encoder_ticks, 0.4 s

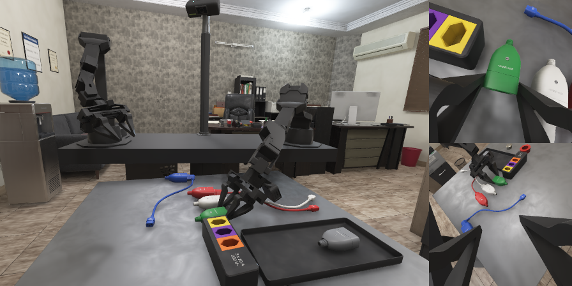R joints 13 -3 134 65 37 85, 388 -283 194, 31 63 -71, 86 -50 -7, 56. L joints 38 64 52 37 39 117, 537 1 17, 15 -59 -79, -97 -23 -1, 43. Camera 994 -90 296, -97 13 -20, 12 99 3
2191,2011,3568,2786,2472,3012,56,2479,2776,2636,2468,2491,3379,43

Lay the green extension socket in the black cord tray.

2191,2011,3568,2786,2472,3012,56,2478,2711,2669,2438,2522,3420,33
